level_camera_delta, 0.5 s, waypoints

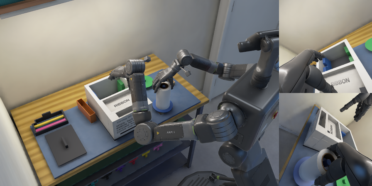R 126 1054 1164, -5 100 3, -96 -3 -29, 83, tips 16 -2 125, 21 100 126, 4 92 126, -12 91 122, -27 92 108. L -100 941 1093, -5 99 10, 70 11 -71, 96, tips 15 12 123, 21 -106 124, 4 -106 125, -13 -107 122, -28 -104 102. Base. Camera 1222, -1 68 73, 100 1 0

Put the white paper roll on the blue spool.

R500500500500500500503t500498500i500501500m500502500r500501500l500502500 L500500500 B500500500
